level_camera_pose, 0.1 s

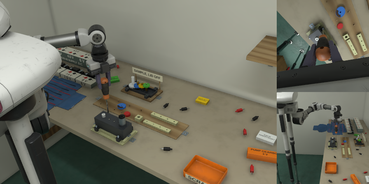R -187 689 1130, 1 100 -1, 86 0 52, 31. Camera 892, -3 55 84, 100 6 0
R453672532501600499586500552031

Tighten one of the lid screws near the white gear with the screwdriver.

R453673532501600499600499505022
